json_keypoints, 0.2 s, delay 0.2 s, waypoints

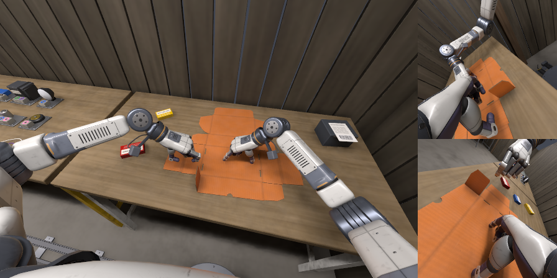R 542 -39 13, 1 1 -100, -5 100 1, 71, tips 15 -13 122, 15 103 124, 6 44 75, -10 40 67, -21 39 60. L 451 155 85, 1 -14 -99, -4 99 -14, 30, tips 16 -16 107, 16 -77 107, 6 -43 74, -10 -40 66, -22 -39 59. Base. Camera 124 14 591, 66 11 -74, 17 -99 0
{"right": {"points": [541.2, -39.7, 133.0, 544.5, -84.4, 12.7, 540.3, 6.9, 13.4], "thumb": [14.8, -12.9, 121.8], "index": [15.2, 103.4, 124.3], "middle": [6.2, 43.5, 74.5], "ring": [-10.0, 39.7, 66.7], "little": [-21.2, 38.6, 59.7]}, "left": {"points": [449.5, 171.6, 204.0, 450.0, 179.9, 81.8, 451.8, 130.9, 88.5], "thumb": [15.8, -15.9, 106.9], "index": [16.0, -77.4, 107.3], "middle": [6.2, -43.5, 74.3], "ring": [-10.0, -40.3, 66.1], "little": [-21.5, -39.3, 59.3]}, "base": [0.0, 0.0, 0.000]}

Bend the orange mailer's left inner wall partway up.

{"right": {"points": [542.2, -42.3, 120.1, 543.6, -80.1, -0.1, 540.8, -3.4, 0.2], "thumb": [16.7, -7.9, 122.9], "index": [16.2, 90.9, 127.1], "middle": [6.3, 43.9, 75.3], "ring": [-10.0, 39.9, 66.5], "little": [-20.9, 38.6, 59.7]}, "left": {"points": [496.6, 240.4, 166.4, 497.3, 244.0, 44.0, 499.1, 195.8, 52.4], "thumb": [15.8, -15.5, 106.7], "index": [16.4, -78.3, 107.4], "middle": [6.2, -43.5, 73.8], "ring": [-10.0, -40.3, 66.2], "little": [-21.3, -39.3, 59.3]}, "base": [0.0, 0.6, 0.000]}
